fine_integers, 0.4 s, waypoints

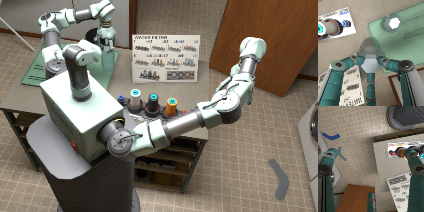R 599 -283 435, 0 0 -100, 0 100 0, 142, tips 0 -82 147, 71 41 147, -71 41 147. L 409 397 308, -1 0 -100, -78 63 1, 29, tips 0 22 146, 19 -12 146, -19 -11 146. Base. Camera -267 -609 1321, 48 41 -78, 73 -68 9
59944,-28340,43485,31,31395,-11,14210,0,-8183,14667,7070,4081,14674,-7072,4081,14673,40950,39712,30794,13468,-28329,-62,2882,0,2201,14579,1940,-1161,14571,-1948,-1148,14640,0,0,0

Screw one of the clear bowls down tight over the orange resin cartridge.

59940,-28421,43481,30,31395,-5,14210,0,-8180,14669,7067,4079,14675,-7068,4079,14675,46343,22966,32358,12235,-28901,38,1439,0,-606,12961,-1386,802,12133,1638,1063,11845,12,-1,0
